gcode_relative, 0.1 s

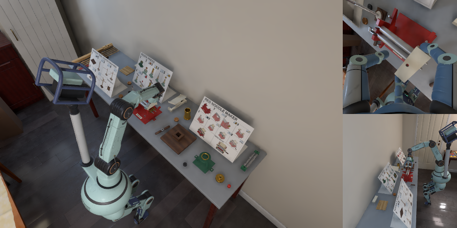R 487 227 180, 1 50 -86, -1 -86 -50, 83, tips 0 -35 145, 53 25 147, -50 23 147. Base. Camera -186 -750 1396, 44 48 -76, 72 -69 -2

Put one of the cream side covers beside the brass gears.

G91 G1 X-0.7 Y0.6 Z-1.2 A-0.4 B0.3 C0.5 S68.7
